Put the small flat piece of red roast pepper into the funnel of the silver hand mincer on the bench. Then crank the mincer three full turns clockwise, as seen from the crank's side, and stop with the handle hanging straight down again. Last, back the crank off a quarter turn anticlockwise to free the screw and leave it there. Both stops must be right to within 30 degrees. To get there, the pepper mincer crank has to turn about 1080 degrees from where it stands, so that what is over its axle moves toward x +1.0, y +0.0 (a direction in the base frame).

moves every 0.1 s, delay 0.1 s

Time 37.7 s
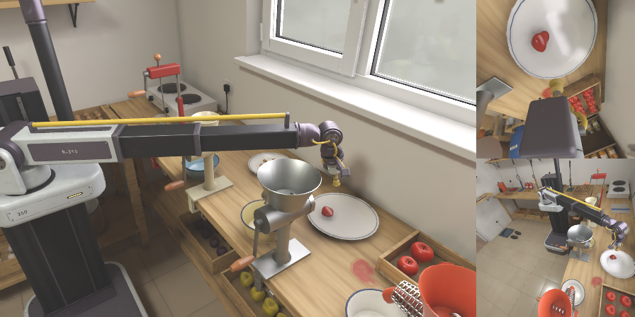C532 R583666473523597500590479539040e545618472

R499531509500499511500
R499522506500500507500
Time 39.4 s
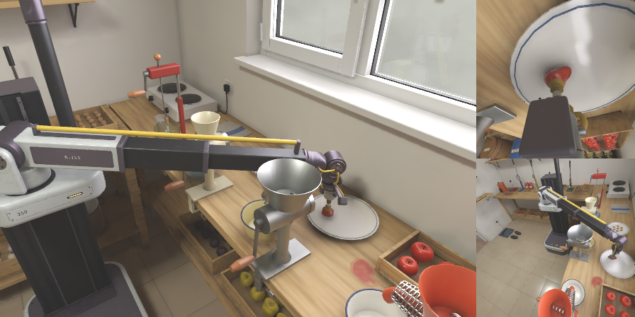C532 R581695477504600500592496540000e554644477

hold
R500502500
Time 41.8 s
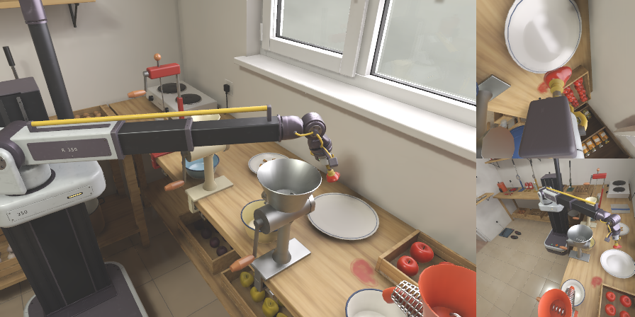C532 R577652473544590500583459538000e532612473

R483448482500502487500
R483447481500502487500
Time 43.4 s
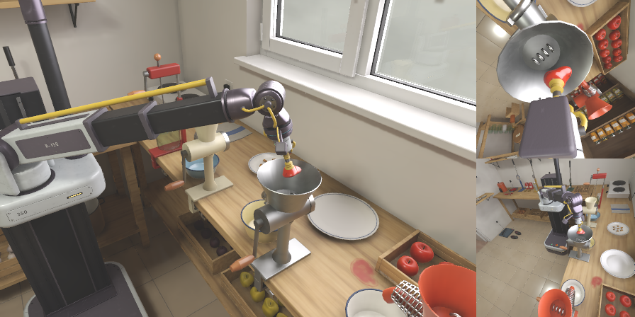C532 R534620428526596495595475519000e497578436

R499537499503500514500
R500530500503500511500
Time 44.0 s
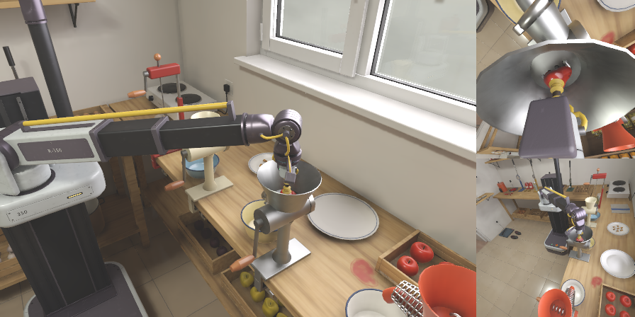C532 R534637427506600499598495518000e507593433

hold
hold
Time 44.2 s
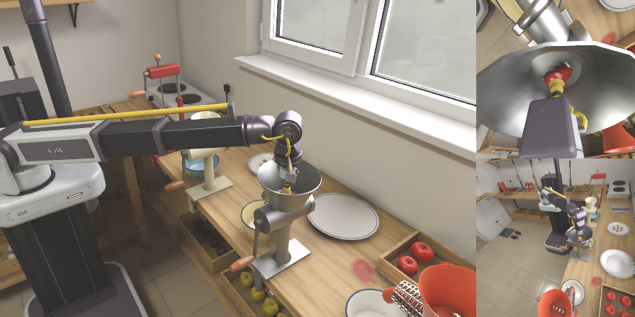C532 R534638427505600499598495518000e508593433

hold
hold
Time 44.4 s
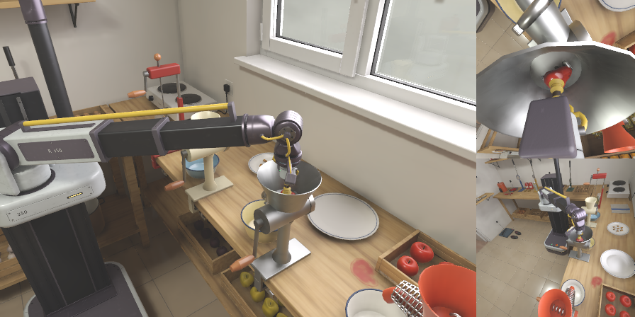C532 R534637427505600499598495518040e508593433

hold
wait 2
R500491500503501499500
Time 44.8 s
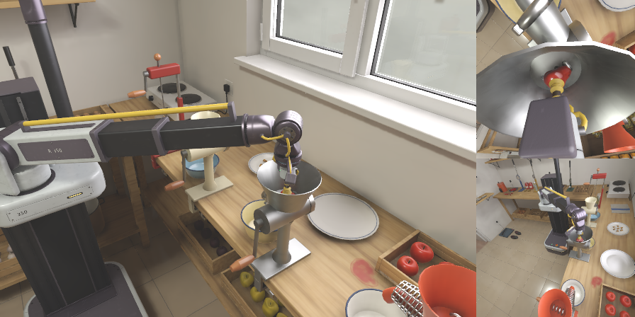C532 R534637427505600499598495518040e508593433

R500481500505503497500
R499470500508504496500
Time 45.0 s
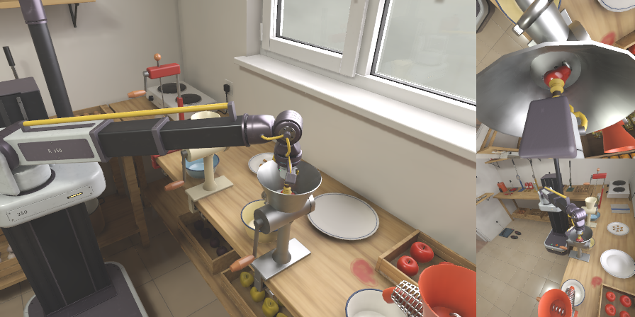C532 R534636427506600500598494517040e507592432

R498463499511505494500
R495461495514507493500
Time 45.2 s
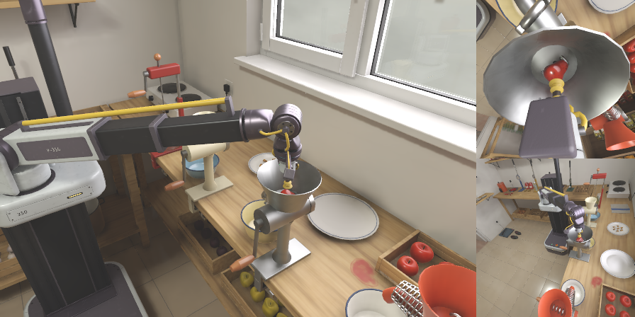C532 R534630427509599505599491514040e506587430

R489464490516508492500
R482473483517508492500
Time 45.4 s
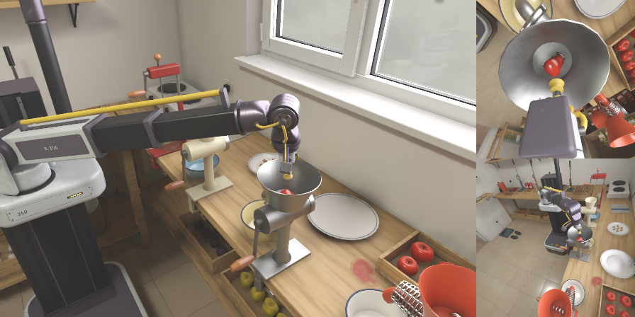C532 R533622427514598514598485508040e503581426

R476483477516507492500
R472491472516507491500
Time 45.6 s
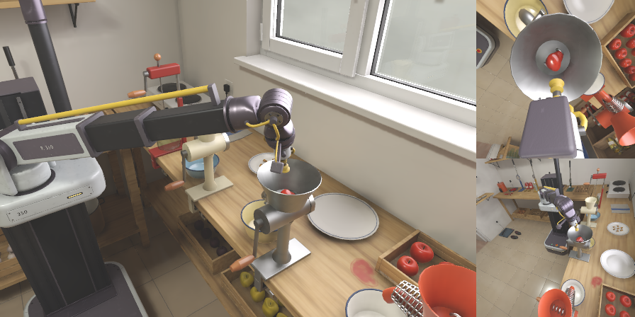C532 R530616424521595525598479500040e497577419

R469497470516508492500
R468502470517508492500
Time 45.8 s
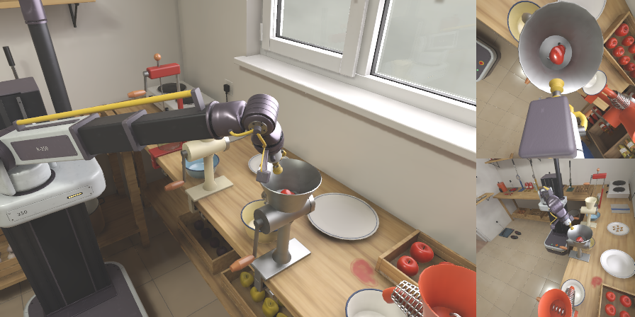C532 R524614418528590534596473492040e488577410

R470505471516508492500
R473509473516508492500
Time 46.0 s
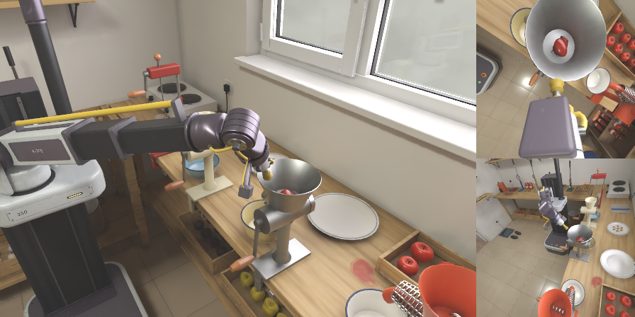C532 R518614411535583543594469483040e479580401

R476514475516508492500
R480520478516508491500
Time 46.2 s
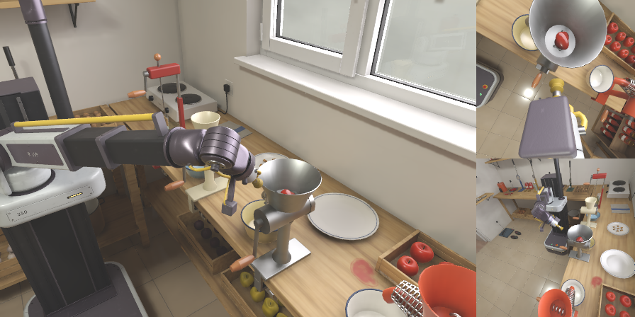C532 R512616406543576550590466474040e470585393

R484525482516508491500
R488531485516508492500
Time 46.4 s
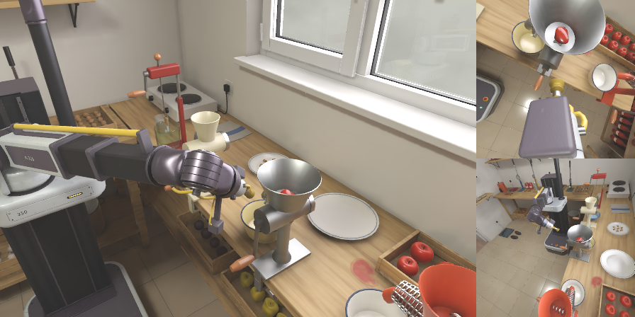C532 R507620401550567555587464465040e463592387

R491535488516507492500
R495541491516507492500
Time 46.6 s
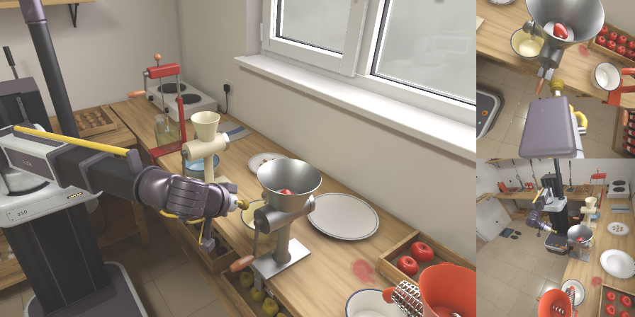C532 R505626398557556560582464456040e457602383

R497545494516508492500
R499546496516508492500
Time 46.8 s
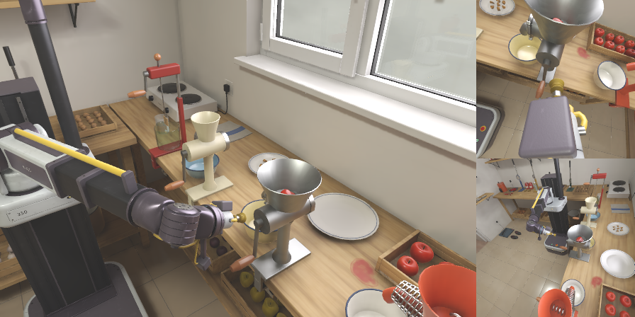C532 R503634396563546563577465447040e453614380

R499547496516508492500
R500547495515508492500
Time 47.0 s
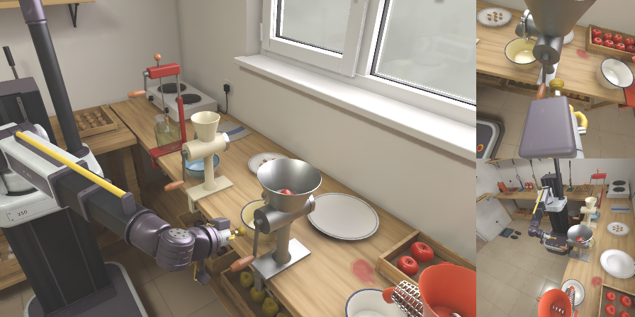C532 R503644395569534564572467439040e450627379

R500548496515508492500
R502549499515507493500
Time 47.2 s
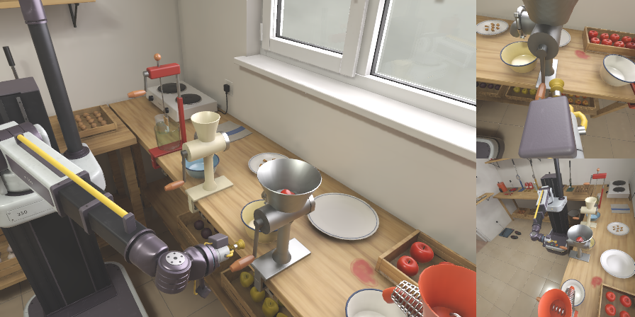C532 R503654394575523563567471431040e448640379

R505547502513506493500
R508542507510505495500
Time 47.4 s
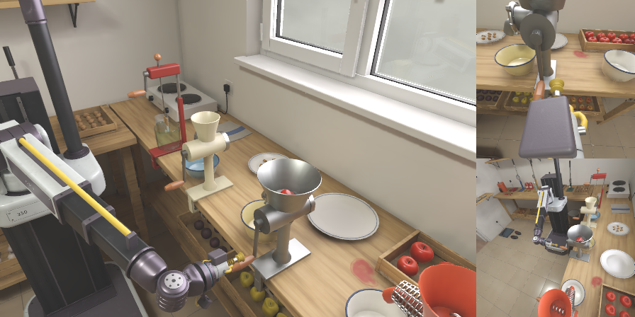C532 R504664393579512560561475425040e446653379

R509535510506504497500
R508525510503502499500
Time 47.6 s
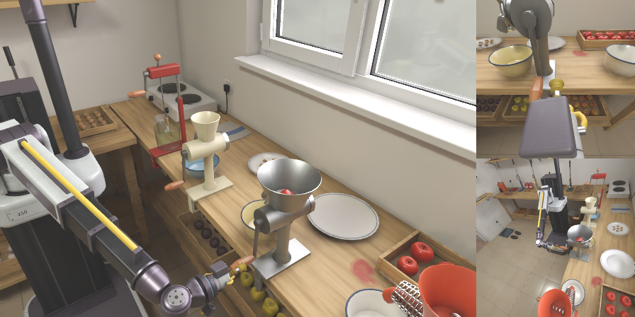C532 R505673395581503558557479421040e447665381

R506517508502501499500
R504508505
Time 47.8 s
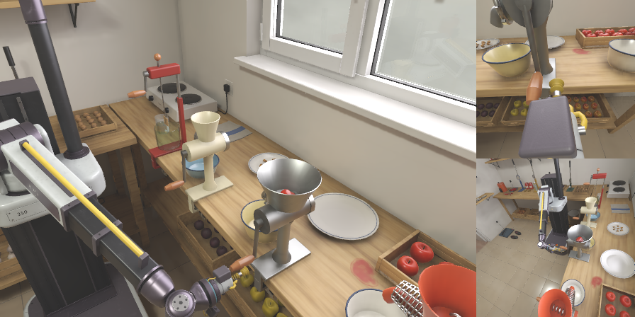C532 R507679397583501557556480419040e448671383

hold
R500500500
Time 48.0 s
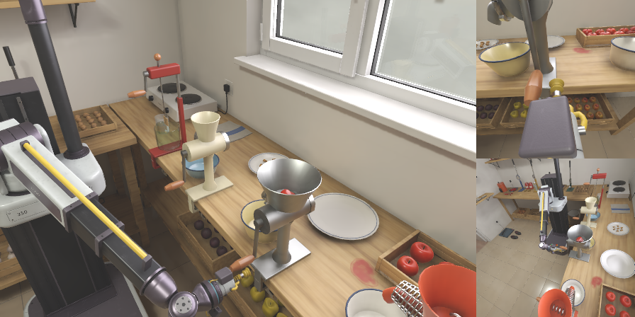C532 R508681398583500556555481419040e449673385

hold
hold
R497501504
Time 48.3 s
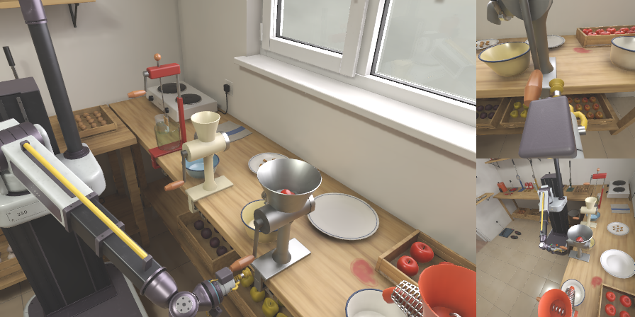C532 R508681398583500556555481419040e449673385

R493503510
R488505517
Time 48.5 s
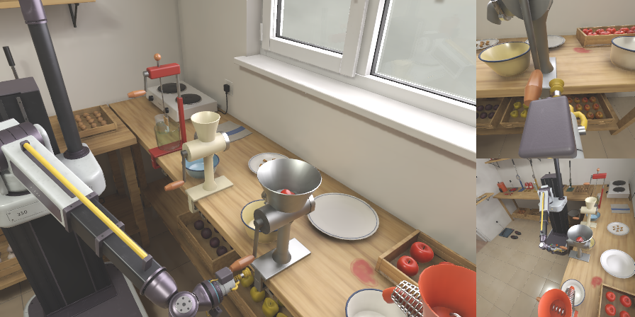C532 R508681398583500556555481419040e449673385

R485505522
R480503529
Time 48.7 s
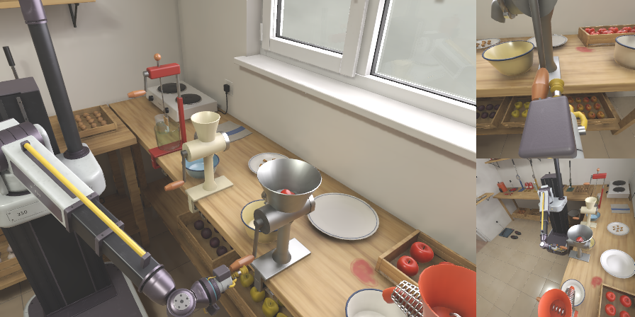C532 R505682402583500556555481419040e446674388

R476498536
R473490541
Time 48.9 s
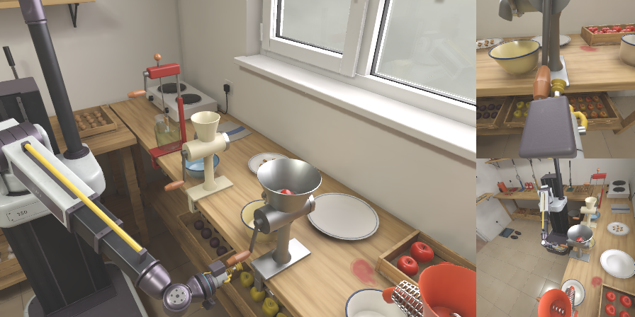C532 R502683407583500556555481419040e442674393

R472481543
R473471540
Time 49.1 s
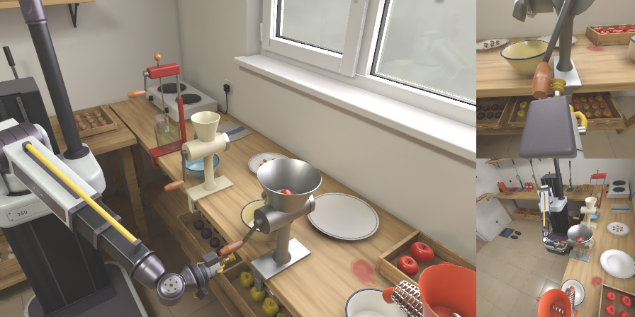C532 R497681414583500556555481419040e437673400

R476462536
R480455528
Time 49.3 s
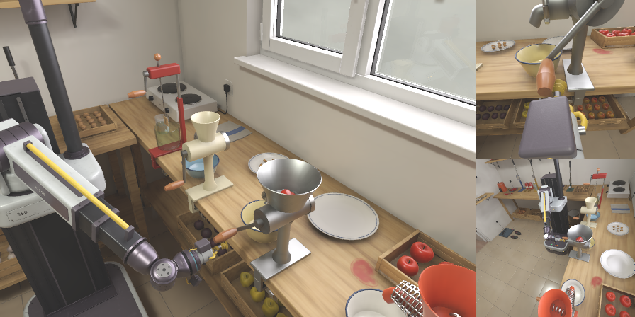C532 R491676422583500556555481419040e431668408

R485450522
R490446515
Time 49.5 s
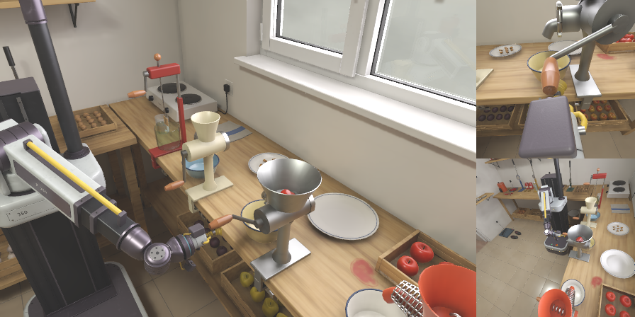C532 R487668428583500556555481419040e427660413

R495444507
R501444498
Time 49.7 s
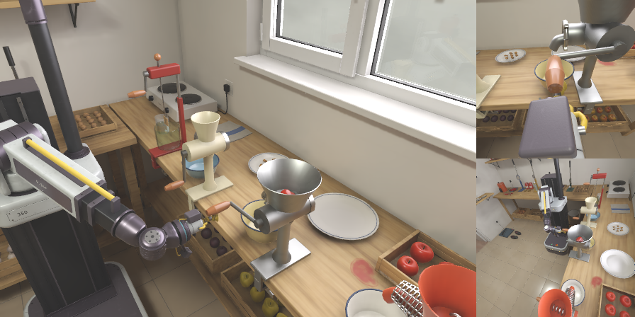C532 R486657431583500556555481419040e425651416

R506445490
R512449481
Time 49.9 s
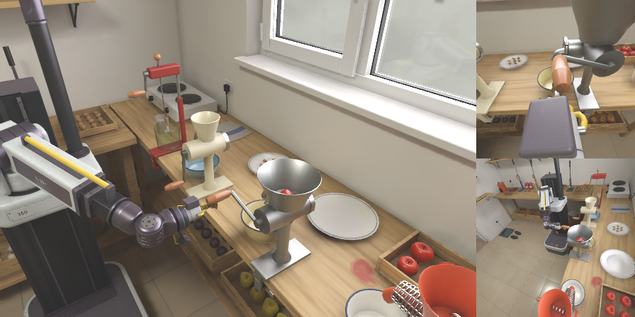C532 R486646431583501556555481419040e424642416

R517454474
R522462467
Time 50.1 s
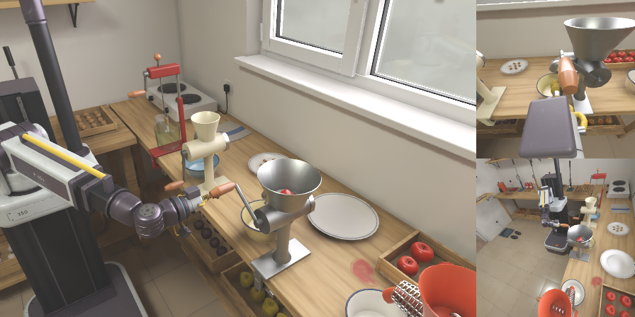C532 R488636427582500557556481419040e427633413

R527470461
R529478457
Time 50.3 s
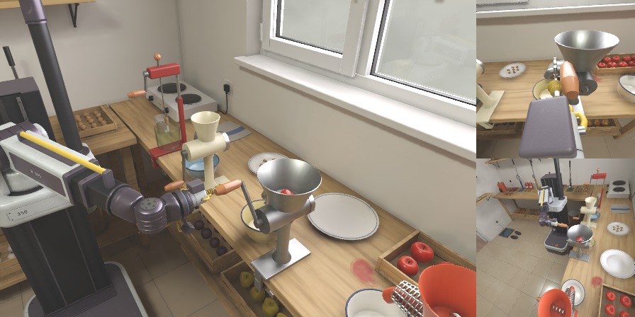C532 R492628421582500557556481419040e431627407

R531486455
R532498454
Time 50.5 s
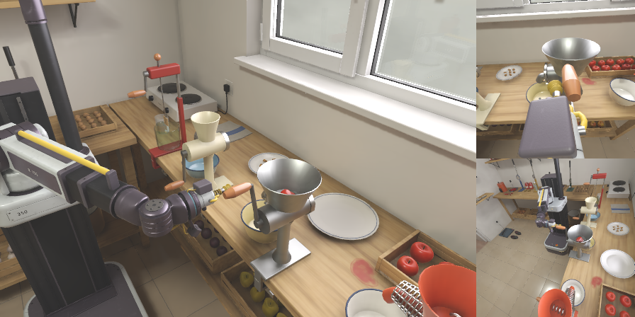C532 R498623413582500557556481419040e437623399

R532508453
R530518455
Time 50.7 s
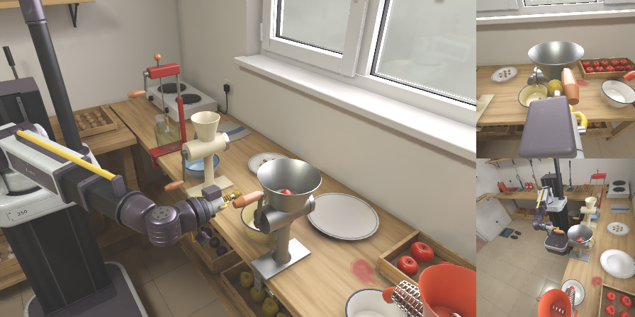C532 R504622404582500557556481419040e444622391

R528526458
R525536464
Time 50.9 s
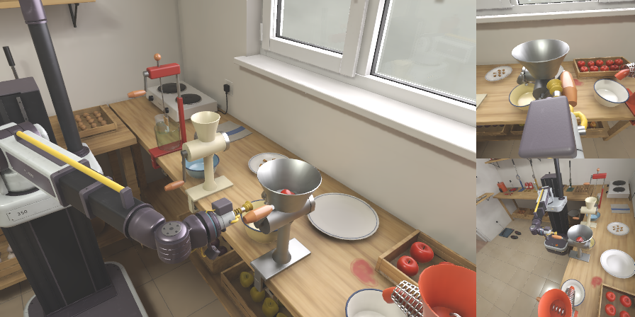C532 R510625395582500557556481419040e450625382

R522544469
R517550476
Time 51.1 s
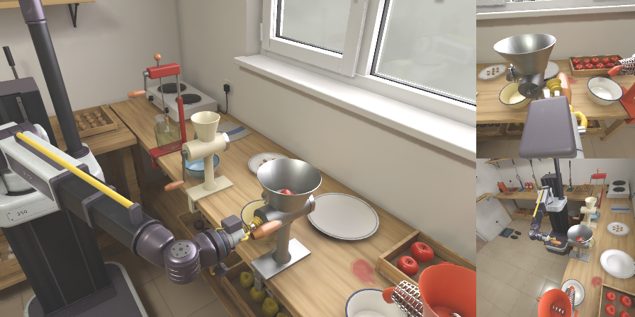C532 R515631388583499556555481419040e455630375

R512554482
R507556491
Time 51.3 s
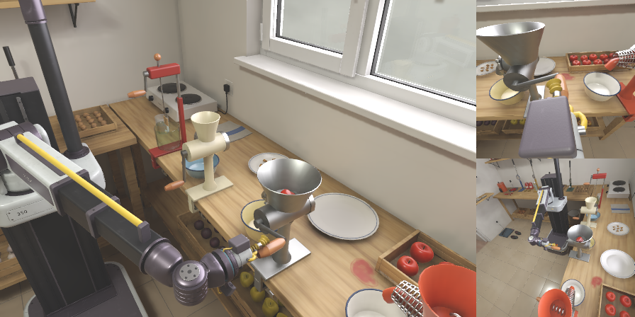C532 R518641383582499557555481419040e459639370

R501558499
R495556508
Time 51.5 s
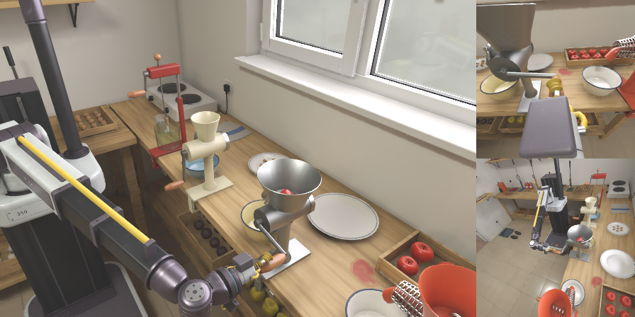C532 R520651381583499556555481419040e460648368

R490554516
R485550524
